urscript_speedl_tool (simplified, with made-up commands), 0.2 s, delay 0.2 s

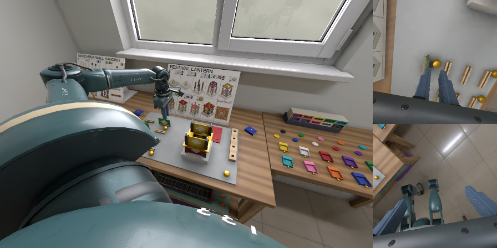R 386 147 -19, 0 100 0, 66 0 -75, 110. L -106 424 540, 1 100 -1, -31 0 -95, 16. Base. Head 48 42. Camera 529, 0 67 74, 100 0 0

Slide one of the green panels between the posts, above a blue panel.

right: speedl(in_tool([0.000, 0.000, 0.000, 0.00, 0.00, 0.00]), a=5)
right: rq_move(0)
left: speedl(in_tool([-0.019, -0.014, 0.014, 0.00, 0.00, 0.00]), a=5)
left: rq_move(218)
set_base([0.000, 0.000, 0.00])
set_head([0.00, 0.00])
